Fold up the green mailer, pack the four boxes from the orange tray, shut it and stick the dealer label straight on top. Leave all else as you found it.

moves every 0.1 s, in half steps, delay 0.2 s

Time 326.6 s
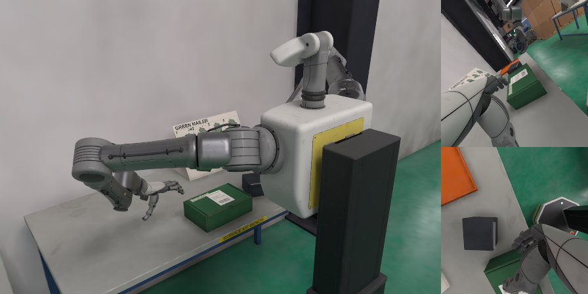C523 R541685624418545534542589482064t512511634i525591636m507590635r488591632e611571638 L439695566514598516433521428104t506539615i525358612m506357612r488356608e415600474

hold
hold
hold
hold
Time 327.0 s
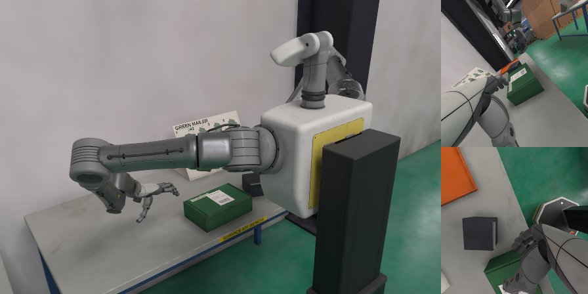C523 R541685624418545534542589482064t512511634i525591636m507590635r488591632e611571638 L436695564514598515434521428104t506539615i525358612m506357612r488356608e415599472

L501496496
hold
L501498498
hold
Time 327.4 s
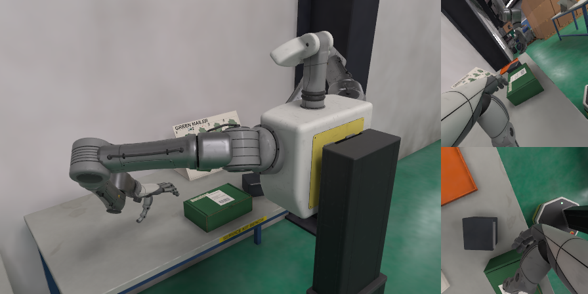C523 R541684624418545534542589482064t512511634i525591636m507590635r488591632e611571638 L436695564514598515434521428104t506539615i525358612m506357612r488356608e415599472

hold
L541514536
L581530572
L602538590
L598534590
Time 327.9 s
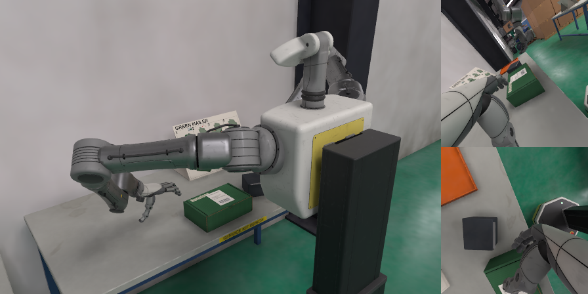C523 R541684624418545534542589483064t512511634i525591636m507590635r488591632e611571638 L441697568514598515433521428104t506539615i525358612m506357612r488356608e415600474

L594532582
L591528575
L591526575
L591524575
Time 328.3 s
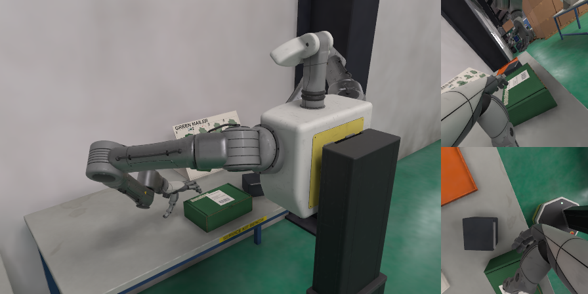C523 R541685624418545534542589482064t512511634i525591636m507590635r488591632e611571638 L460705585514598514433520428104t506539615i525358612m506357612r488356608e418609491

L585524567
L572522555
L545526534
L522530514
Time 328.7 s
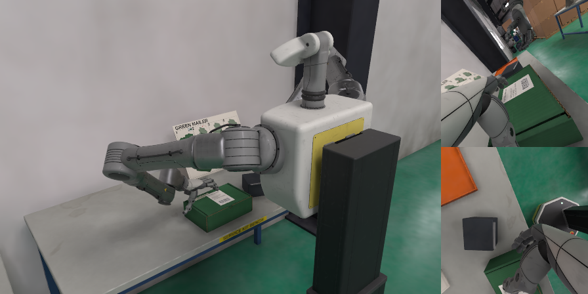C523 R541685624418545534542589482064t512511634i525591636m507590635r488591632e611571638 L477710600514598514433520428104t506539615i525358612m506357612r488356608e424616508

L508532503
L504528501
L501514498
hold
